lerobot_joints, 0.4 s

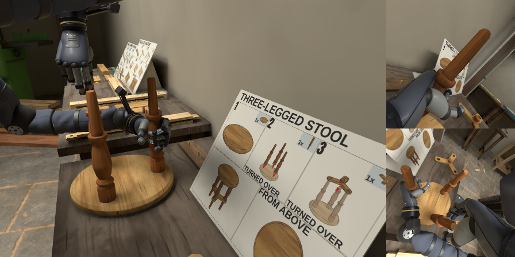R joints 100 -10 -91 84 108 -101 -152, 389 135 277, 15 34 -93, -37 -85 -37, 35, tips 15 22 124, 24 72 126, 6 71 126, -10 40 66, -22 39 60. L joints 22 18 -32 80 114 -50 -9, 502 -35 149, -39 -91 -13, -90 41 -14, 5, tips 24 -10 124, 18 -30 83, 6 -31 76, -8 -25 78, -20 -38 104. Torso joints 696. Base. Camera 260 -635 437, 47 80 -37, 86 -51 -2
{"right_j1.pos": 100.4, "right_j2.pos": -10.0, "right_j3.pos": -91.3, "right_j4.pos": 84.0, "right_j5.pos": 107.5, "right_j6.pos": -101.3, "right_j7.pos": -151.9, "right_grip.pos": 37, "right_thumb_x.pos": 14.6, "right_thumb_y.pos": 21.6, "right_thumb_z.pos": 124.0, "right_index_x.pos": 24.1, "right_index_y.pos": 72.2, "right_index_z.pos": 125.6, "right_middle_x.pos": 6.0, "right_middle_y.pos": 71.5, "right_middle_z.pos": 125.6, "right_ring_x.pos": -9.8, "right_ring_y.pos": 40.2, "right_ring_z.pos": 65.6, "right_little_x.pos": -21.7, "right_little_y.pos": 39.2, "right_little_z.pos": 59.5, "left_j1.pos": 22.3, "left_j2.pos": 17.8, "left_j3.pos": -32.2, "left_j4.pos": 79.8, "left_j5.pos": 114.2, "left_j6.pos": -50.4, "left_j7.pos": -9.3, "left_grip.pos": 6, "left_thumb_x.pos": 24.0, "left_thumb_y.pos": -10.3, "left_thumb_z.pos": 124.3, "left_index_x.pos": 18.4, "left_index_y.pos": -30.3, "left_index_z.pos": 83.3, "left_middle_x.pos": 5.8, "left_middle_y.pos": -30.8, "left_middle_z.pos": 76.4, "left_ring_x.pos": -8.1, "left_ring_y.pos": -25.0, "left_ring_z.pos": 78.4, "left_little_x.pos": -19.7, "left_little_y.pos": -38.4, "left_little_z.pos": 104.0, "t1.pos": 696.4, "forward.pos": 0.0, "left.pos": 0.0, "turn_left.pos": 0.0}

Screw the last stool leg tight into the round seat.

{"right_j1.pos": 100.3, "right_j2.pos": -10.0, "right_j3.pos": -91.4, "right_j4.pos": 83.7, "right_j5.pos": 107.4, "right_j6.pos": -101.3, "right_j7.pos": -152.2, "right_grip.pos": 21, "right_thumb_x.pos": 14.6, "right_thumb_y.pos": 29.1, "right_thumb_z.pos": 124.6, "right_index_x.pos": 24.1, "right_index_y.pos": 66.2, "right_index_z.pos": 125.6, "right_middle_x.pos": 6.0, "right_middle_y.pos": 65.5, "right_middle_z.pos": 125.6, "right_ring_x.pos": -9.9, "right_ring_y.pos": 41.0, "right_ring_z.pos": 66.0, "right_little_x.pos": -21.5, "right_little_y.pos": 39.2, "right_little_z.pos": 59.6, "left_j1.pos": 22.5, "left_j2.pos": 17.4, "left_j3.pos": -32.1, "left_j4.pos": 78.5, "left_j5.pos": 114.6, "left_j6.pos": -51.1, "left_j7.pos": -9.8, "left_grip.pos": 5, "left_thumb_x.pos": 23.3, "left_thumb_y.pos": -11.1, "left_thumb_z.pos": 124.3, "left_index_x.pos": 18.3, "left_index_y.pos": -30.4, "left_index_z.pos": 83.2, "left_middle_x.pos": 5.6, "left_middle_y.pos": -32.3, "left_middle_z.pos": 70.9, "left_ring_x.pos": -9.0, "left_ring_y.pos": -24.6, "left_ring_z.pos": 72.2, "left_little_x.pos": -18.2, "left_little_y.pos": -36.6, "left_little_z.pos": 103.2, "t1.pos": 696.1, "forward.pos": 0.0, "left.pos": 0.0, "turn_left.pos": 0.0}
